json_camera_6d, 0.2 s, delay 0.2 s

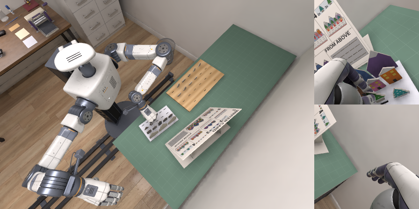R -202 336 651, 8 39 92, 94 27 -19, 96, tips 15 -12 123, 21 106 124, 4 106 125, -13 107 122, -28 104 102. L -39 118 1042, 15 47 87, -68 -59 43, 0, tips 15 -38 124, 17 -52 126, 6 -44 64, -10 -43 56, -22 -42 52. Base. Camera 1877, -8 -39 -92
{"right": {"position": [-0.202, 0.336, 0.651], "rotation": [0.321, -0.879, 0.351, 0.944, 0.267, -0.194], "gripper": 0.096, "thumb": [0.015, -0.012, 0.123], "index": [0.021, 0.106, 0.124], "middle": [0.004, 0.106, 0.125], "ring": [-0.013, 0.107, 0.122], "little": [-0.028, 0.104, 0.102]}, "left": {"position": [-0.039, 0.118, 1.042], "rotation": [-0.715, 0.659, -0.234, -0.684, -0.589, 0.431], "gripper": 0.000, "thumb": [0.015, -0.038, 0.124], "index": [0.017, -0.052, 0.126], "middle": [0.006, -0.044, 0.064], "ring": [-0.010, -0.043, 0.056], "little": [-0.022, -0.042, 0.052]}, "base": [0.000, 0.000, 0.000]}

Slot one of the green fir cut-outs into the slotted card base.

{"right": {"position": [-0.202, 0.336, 0.651], "rotation": [0.321, -0.879, 0.351, 0.944, 0.267, -0.194], "gripper": 0.096, "thumb": [0.015, -0.012, 0.123], "index": [0.021, 0.106, 0.124], "middle": [0.004, 0.106, 0.125], "ring": [-0.013, 0.107, 0.122], "little": [-0.028, 0.104, 0.102]}, "left": {"position": [-0.039, 0.122, 1.054], "rotation": [-0.727, 0.647, -0.229, -0.672, -0.604, 0.427], "gripper": 0.000, "thumb": [0.017, -0.046, 0.121], "index": [0.018, -0.045, 0.123], "middle": [0.006, -0.045, 0.064], "ring": [-0.010, -0.043, 0.056], "little": [-0.022, -0.042, 0.052]}, "base": [0.000, 0.000, 0.000]}
